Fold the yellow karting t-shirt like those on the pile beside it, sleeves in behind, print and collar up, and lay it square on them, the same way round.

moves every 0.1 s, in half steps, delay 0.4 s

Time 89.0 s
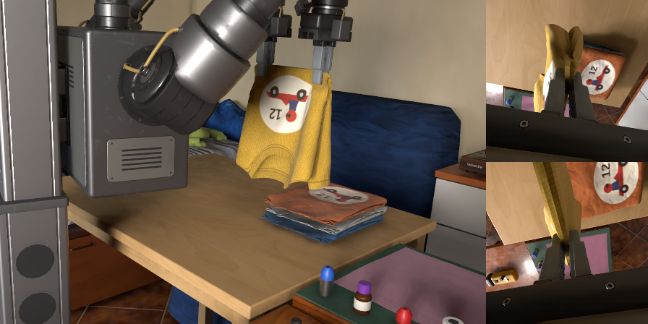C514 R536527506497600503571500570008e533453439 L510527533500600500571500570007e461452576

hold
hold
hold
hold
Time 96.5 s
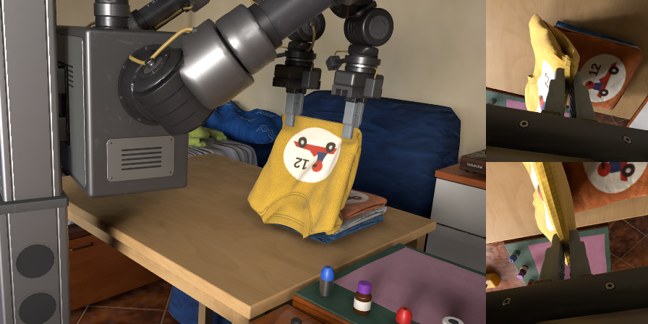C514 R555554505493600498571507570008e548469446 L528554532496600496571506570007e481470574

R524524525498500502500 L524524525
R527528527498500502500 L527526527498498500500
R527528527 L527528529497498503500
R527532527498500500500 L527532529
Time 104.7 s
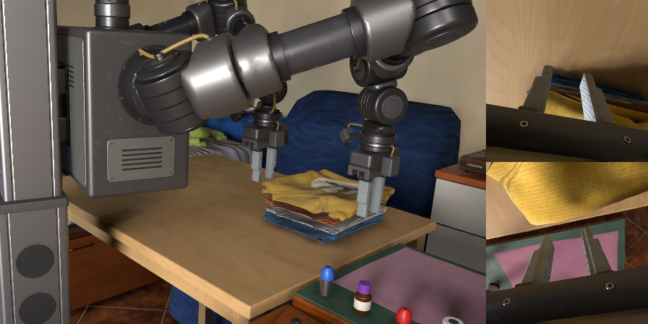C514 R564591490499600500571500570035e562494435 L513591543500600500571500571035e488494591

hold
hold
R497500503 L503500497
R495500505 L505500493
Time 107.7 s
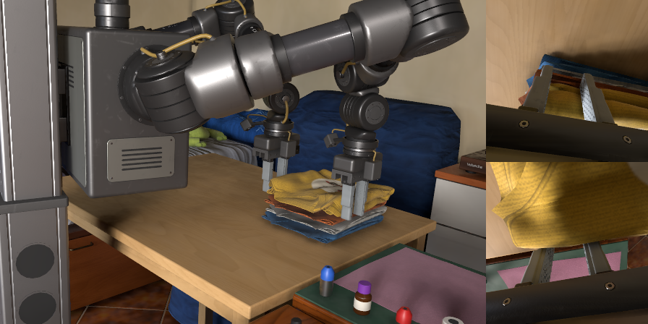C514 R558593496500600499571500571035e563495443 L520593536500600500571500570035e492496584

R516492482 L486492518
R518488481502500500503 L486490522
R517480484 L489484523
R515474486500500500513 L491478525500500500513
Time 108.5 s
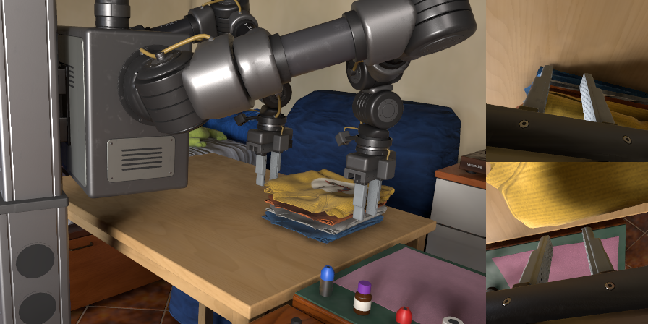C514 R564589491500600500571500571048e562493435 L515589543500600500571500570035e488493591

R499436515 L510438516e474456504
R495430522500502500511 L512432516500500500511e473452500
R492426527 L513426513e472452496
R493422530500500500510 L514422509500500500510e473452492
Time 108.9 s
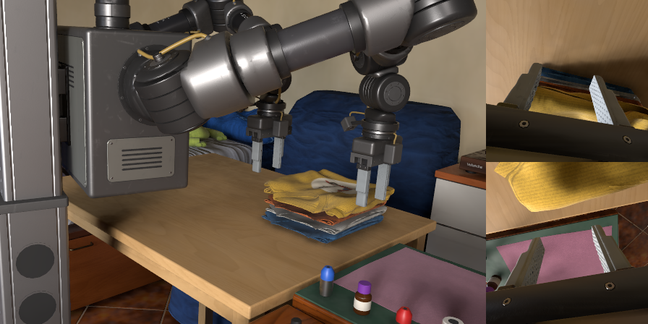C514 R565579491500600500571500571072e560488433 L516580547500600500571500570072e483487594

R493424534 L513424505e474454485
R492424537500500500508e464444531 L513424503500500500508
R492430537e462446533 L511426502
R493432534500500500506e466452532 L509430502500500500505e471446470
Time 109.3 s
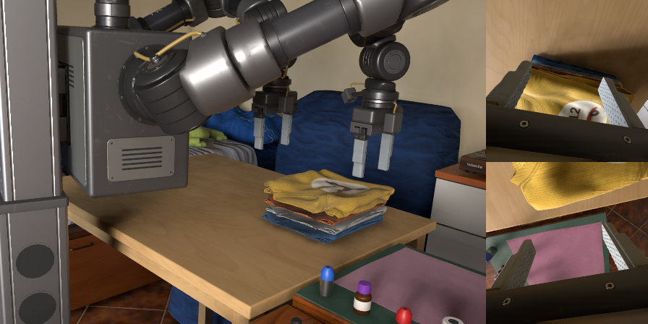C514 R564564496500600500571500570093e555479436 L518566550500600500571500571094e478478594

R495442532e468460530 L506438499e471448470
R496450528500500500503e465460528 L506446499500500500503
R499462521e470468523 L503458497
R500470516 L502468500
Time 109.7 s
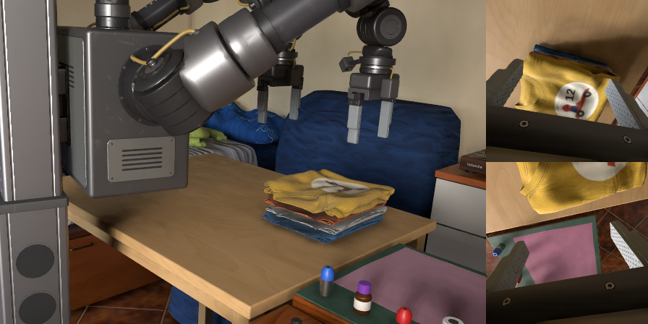C514 R562550503500600500571500570107e548469443 L521551550500600500571500570107e472468589

R500484510 L500482500
hold
hold
hold
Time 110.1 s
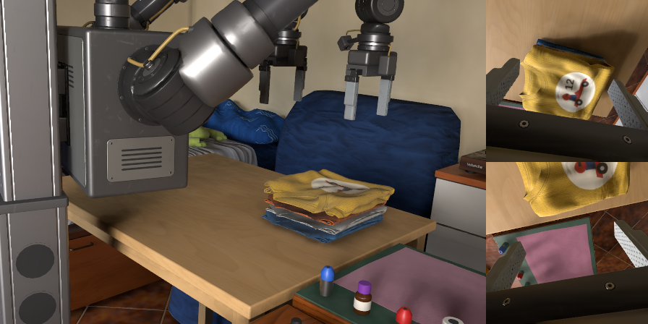C514 R562541508500600500571500570110e543462448 L521541550500600500571500570110e468462585

hold
hold
hold
hold
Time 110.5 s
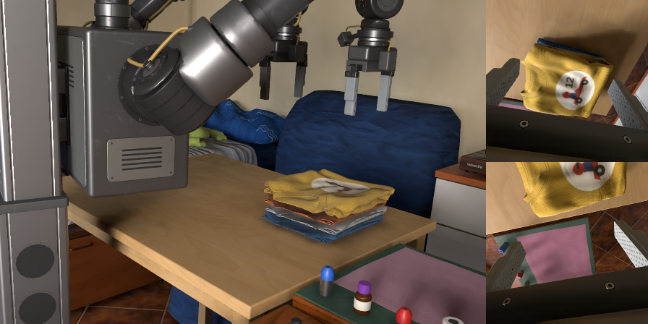C514 R562540508500600500571500570110e542462448 L522540550500600500571500570110e468462585

hold
hold
L500500500
hold
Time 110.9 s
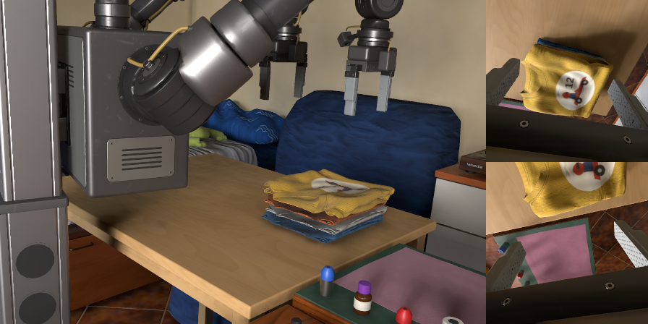C514 R562541508500600500571500570110e542462448 L522540550500600500571500570110e468462585

hold
hold
hold
hold
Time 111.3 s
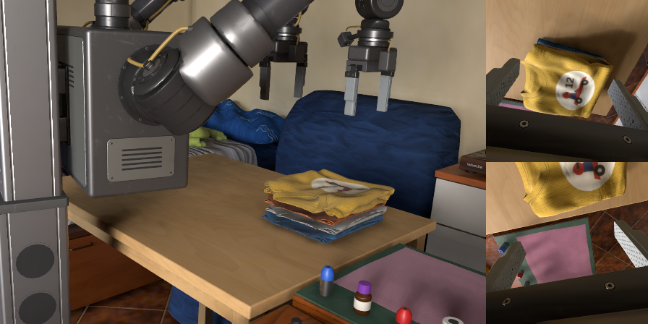C514 R562541508500600500571500570110e542462448 L522540550500600500571500570110e468462585

done
